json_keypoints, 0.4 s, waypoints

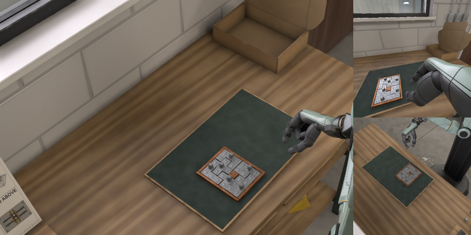R 417 -242 160, 31 51 -80, 87 -49 2, 10, tips 20 35 149, 21 78 150, 8 51 88, -14 49 80. Base. Camera -140 700 1479, 49 -45 -74, -71 -70 -5
{"arm": {"points": [379.9, -303.5, 255.7, 404.1, -234.5, 159.4, 430.1, -249.2, 160.0], "thumb": [19.5, 35.4, 148.5], "index": [20.5, 77.8, 149.8], "middle": [8.4, 50.9, 88.0], "ring": [-13.5, 48.5, 79.6]}, "base": [0.0, 0.0, 0.000]}

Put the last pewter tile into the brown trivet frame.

{"arm": {"points": [377.6, -305.0, 256.4, 401.9, -235.8, 160.2, 427.5, -250.5, 160.7], "thumb": [20.2, 35.5, 148.5], "index": [20.4, 77.6, 149.8], "middle": [8.4, 51.2, 88.5], "ring": [-13.5, 48.5, 79.9]}, "base": [0.1, 0.0, 0.000]}
